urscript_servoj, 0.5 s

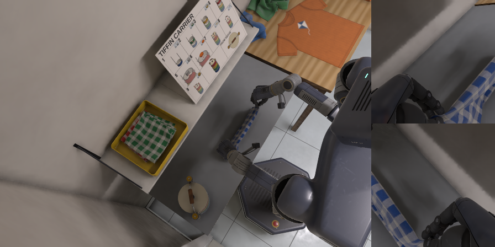R joints -17 -18 29 102 37 -58 -42, 366 -216 145, -1 9 -100, 92 38 3, 0, tips 15 39 126, 25 49 125, 7 51 126, -10 43 56, -22 42 51. L joints 31 -22 -35 103 7 -49 -21, 364 64 144, -1 -12 -99, -95 32 -3, 0, tips 16 -37 124, 25 -50 125, 6 -50 124, -10 -43 56, -22 -42 51. Torso joints 806. Base. Camera 206 372 1484, 29 -21 -93, -82 -56 -13
servoj([-0.2912, -0.3134, 0.5092, 1.7839, 0.6490, -1.0175, -0.7328]) # right
rq_move(255) # right
set_thumb([0.015, 0.039, 0.126]) # right
set_index([0.025, 0.049, 0.125]) # right
set_middle([0.007, 0.051, 0.126]) # right
set_ring([-0.010, 0.043, 0.056]) # right
set_little([-0.022, 0.042, 0.051]) # right
servoj([0.5422, -0.3920, -0.6169, 1.7936, 0.1164, -0.8610, -0.3694]) # left
rq_move(255) # left
set_thumb([0.016, -0.037, 0.124]) # left
set_index([0.025, -0.050, 0.125]) # left
set_middle([0.006, -0.050, 0.124]) # left
set_ring([-0.010, -0.043, 0.056]) # left
set_little([-0.022, -0.042, 0.051]) # left
set_torso([0.806])
set_base([0.000, 0.000, 0.0000])

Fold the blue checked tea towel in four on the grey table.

servoj([-0.2814, -0.3908, 0.4983, 1.8242, 0.6889, -1.0165, -0.7548]) # right
set_thumb([0.017, 0.062, 0.117]) # right
set_index([0.021, 0.040, 0.122]) # right
set_middle([0.006, 0.042, 0.121]) # right
servoj([0.5023, -0.4581, -0.5570, 1.8375, 0.1331, -0.8800, -0.4326]) # left
set_thumb([0.017, -0.054, 0.118]) # left
set_index([0.021, -0.041, 0.122]) # left
set_middle([0.005, -0.043, 0.120]) # left
set_ring([-0.010, -0.042, 0.056]) # left
set_little([-0.021, -0.042, 0.051]) # left
set_base([0.000, 0.000, 0.0002])
